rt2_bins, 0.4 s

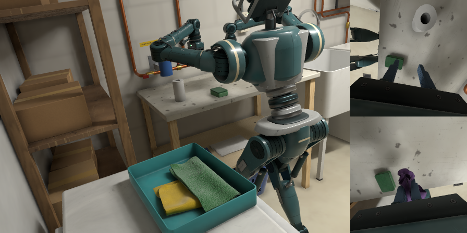R 414 -48 1020, 0 1 -100, 0 -100 -1, 11. L 437 159 1071, 1 0 -100, 100 0 1, 49. Base. Camera -930 816 1390, 87 -31 -38, -38 -91 -14

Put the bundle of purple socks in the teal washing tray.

0 127 126 152 130 128 127 241 128 128 128 128 128 128 141 128 128 128
